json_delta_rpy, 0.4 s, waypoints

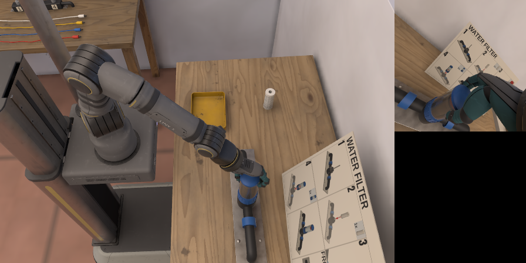R 464 -166 172, -1 -1 -100, 97 -25 -1, 47, tips 11 10 104, 17 69 105, 4 70 105. Base. Camera 364 -583 1053, -4 55 -83, 100 -2 -6

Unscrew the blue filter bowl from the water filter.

{"arm": {"position": {"x": 0.3, "y": 0.1, "z": 0.4}, "rotation": {"roll": 0.4, "pitch": -0.3, "yaw": 42.8}, "grip": 0.39, "thumb": {"thumb_x": 1.2, "thumb_y": 22.3, "thumb_z": -3.9}, "index": {"index_x": -0.5, "index_y": -13.3, "index_z": -1.7}, "middle": {"middle_x": -0.2, "middle_y": -7.5, "middle_z": -1.6}}}
